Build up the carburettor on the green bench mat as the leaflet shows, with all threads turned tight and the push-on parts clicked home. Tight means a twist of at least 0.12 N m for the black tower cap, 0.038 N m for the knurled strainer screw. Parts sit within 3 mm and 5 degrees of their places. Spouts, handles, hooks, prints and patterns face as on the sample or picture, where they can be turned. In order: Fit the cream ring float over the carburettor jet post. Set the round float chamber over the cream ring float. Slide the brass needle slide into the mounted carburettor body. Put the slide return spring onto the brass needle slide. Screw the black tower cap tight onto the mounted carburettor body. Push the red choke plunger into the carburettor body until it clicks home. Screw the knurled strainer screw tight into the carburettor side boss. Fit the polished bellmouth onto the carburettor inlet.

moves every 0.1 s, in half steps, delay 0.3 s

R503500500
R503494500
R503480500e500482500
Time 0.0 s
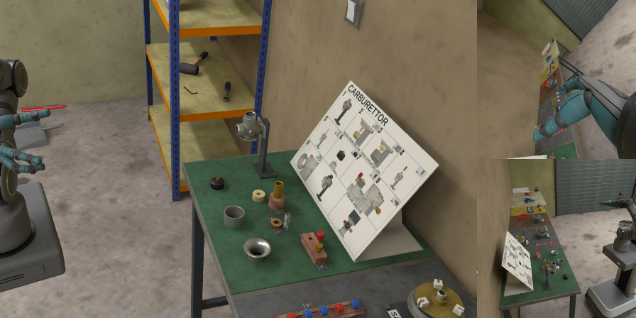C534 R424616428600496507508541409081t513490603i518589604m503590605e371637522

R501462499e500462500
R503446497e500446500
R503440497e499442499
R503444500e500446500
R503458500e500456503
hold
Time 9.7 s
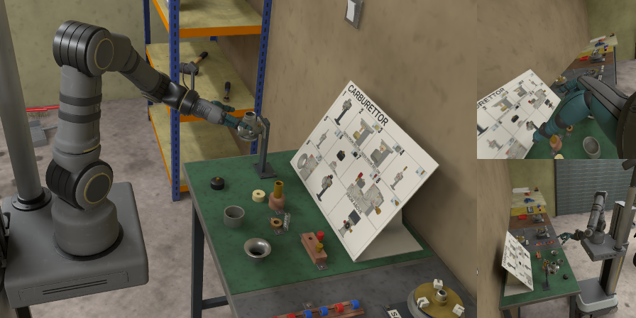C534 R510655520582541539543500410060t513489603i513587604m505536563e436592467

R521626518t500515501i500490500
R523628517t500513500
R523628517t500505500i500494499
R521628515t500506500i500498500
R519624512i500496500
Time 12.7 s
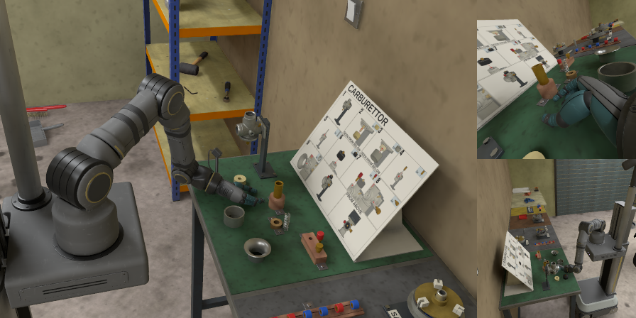C534 R527723531583540539543500410019t513517605i513561606m505536562e464635506

R500480497t499505500i500493500
Rt500505500i501493500
R501496499t500505500i501493500
Rt500505500i501493499
Rt500505500
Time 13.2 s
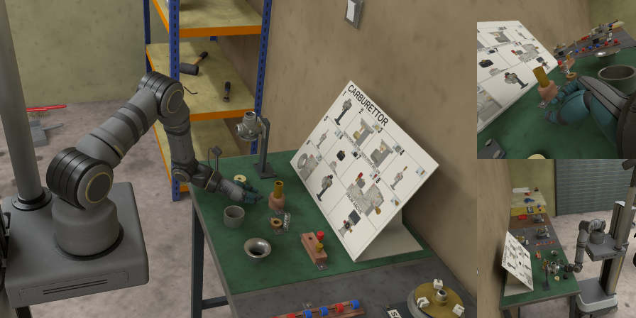C534 R527721530582540540543500410008t513523605i513551606m505536562e463633505

R501498499t500501500i500502500
R500492500499500501500t500494500i499512500
R497484500t500488500i499518500
R490476504499498504500t500483500i499521500
R482472510497498506500t500485500i499517500
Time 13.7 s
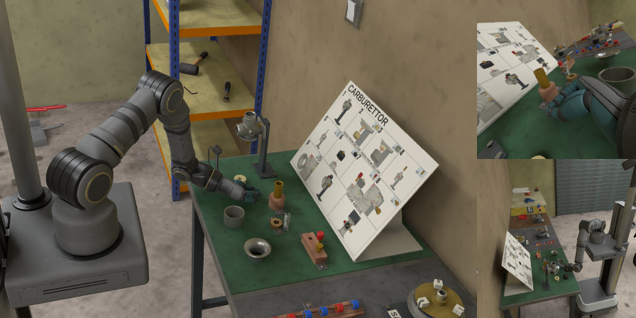C534 R527720530583540540543500410000t513530605i514543605m505536562e463633505

R473470519496498510500
R465470525493498513500
R462474530492498514500
R459478533492498517500
R462488536492498517500
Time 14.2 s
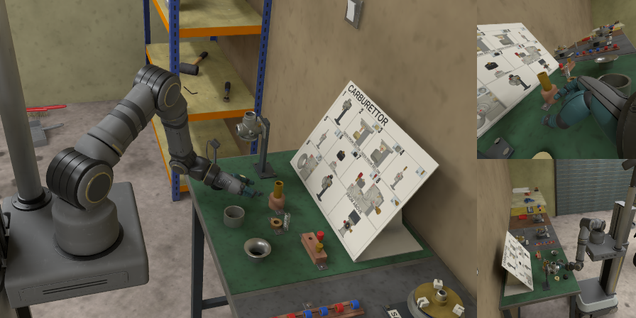C534 R524716532581544540544500410027t513512605i513567606m505536562e462628504

R465494536490498519500
R471502536489496520500e503498497
R475508534489496523500
R482510530489496523500
R485512524490496521500
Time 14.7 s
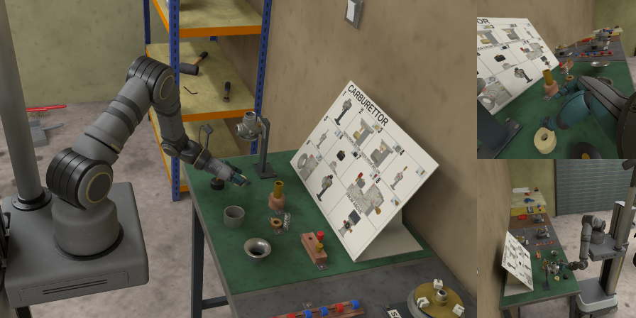C534 R516712539574555538545500411030t513510605i513569606m505536562e459623503

R490508516493496516500
hold
hold
hold
R506512500500502500500
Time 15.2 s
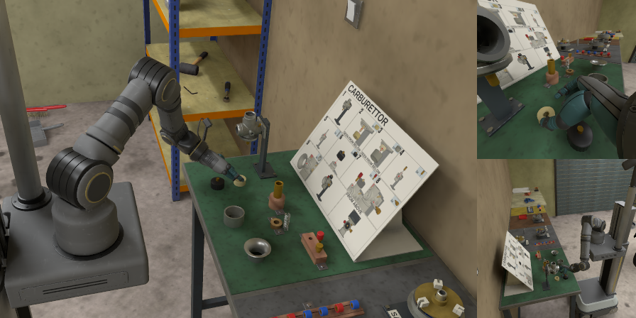C534 R511715545564568535548500412030t513510605i513569606m505536562e460624503

R511524503
R514534505
R514534505t500504500i500497500
R510526504t500507500i500495500
R509518503
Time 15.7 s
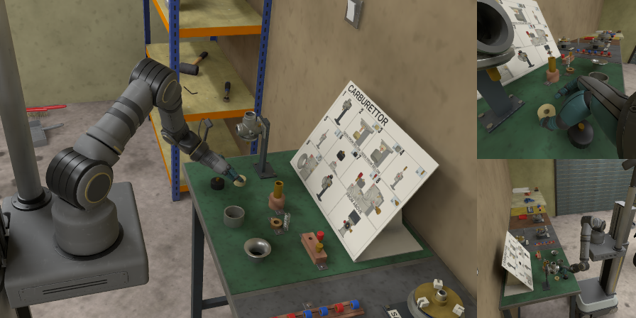C534 R511717546563569534548500412030t513510605i513569606m505536562e460626503

R506510500t500505500i500495500
Rt500505500i500494500
Rt500505500i500494500
Ri500494500
Rt500504499i501496499
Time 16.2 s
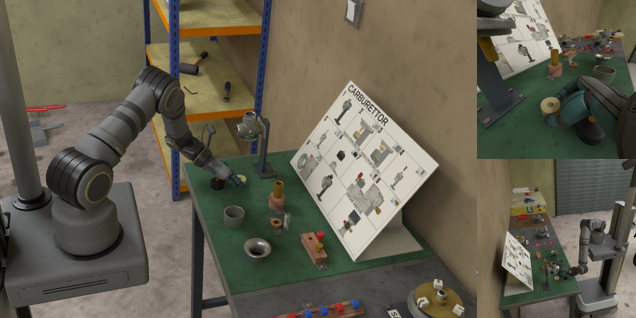C534 R514722547563569534548500412021t513516605i513564606m505536562e462631505

R501498499t500508498i501493498m500500498
R501490499t500511497i501490497m500500497
R501482499t500507499i500494499
R500482497t500505499i500495499m500500497
R501488499
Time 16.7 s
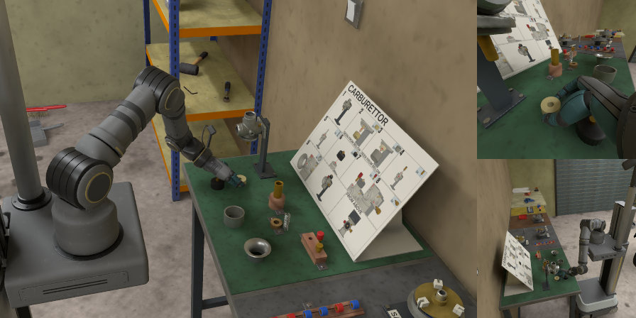C534 R514722547563569534548500412018t513517605i513560605m505536562e462631505

Rm500500497
hold
hold
R503490491
R508480483
